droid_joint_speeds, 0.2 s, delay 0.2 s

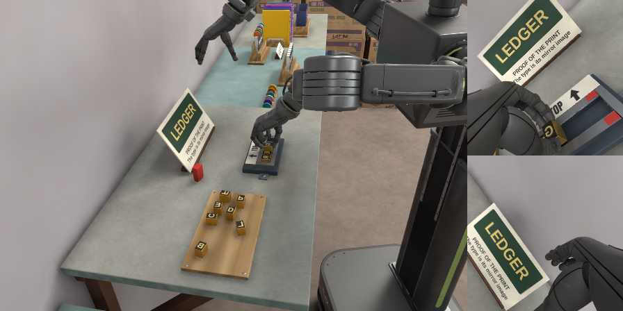R joints 122 52 -110 108 79 -69 58, 554 -210 245, 0 0 -100, 100 0 0, 81, tips 13 -10 103, 18 89 104, 3 90 105, -11 90 102, -24 88 86. L joints 102 13 -116 118 50 -69 105, 438 -45 55, 0 0 -100, -97 24 0, 19, tips 11 -23 104, 20 -54 105, 5 -55 105, -9 -36 47, -18 -35 43. Torso joints 710. Base. Camera 572 843 639, -4 -82 -57, -100 8 -5

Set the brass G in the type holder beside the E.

[0.00, 0.00, 0.00, 0.00, 0.00, 0.00, 0.00, 0.00, 0.000, 0.000, 0.000, 0.000, 0.000, 0.000, 0.000, 0.000, 0.000, 0.000, 0.000, 0.000, 0.000, 0.000, 0.000, -0.05, 0.02, -0.04, -0.01, -0.07, 0.02, 0.01, 0.94, 0.000, 0.000, 0.000, 0.000, 0.000, 0.000, 0.000, 0.000, 0.000, 0.000, 0.000, 0.000, 0.000, 0.000, 0.000, 0.000, 0.000, 0.000, 0.00]
